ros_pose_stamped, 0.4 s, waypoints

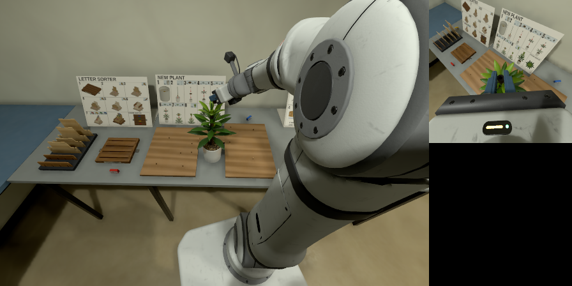R 526 -15 376, 68 37 -64, 48 -88 0, 14. Base. Camera -1 130 739, 63 -17 -75, -26 -97 0
pose: {position: {x: 0.5258, y: -0.0146, z: 0.3757}, orientation: {x: -0.877, y: -0.225, z: -0.412, w: 0.103}}
gripper: {position: 0.0141}
base: {forward: 0.0000, left: 0.0000, turn_left: 0.000}

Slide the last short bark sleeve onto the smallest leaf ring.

pose: {position: {x: 0.5405, y: -0.0062, z: 0.3622}, orientation: {x: -0.876, y: -0.225, z: -0.413, w: 0.103}}
gripper: {position: 0.0004}
base: {forward: 0.0001, left: 0.0000, turn_left: 0.000}
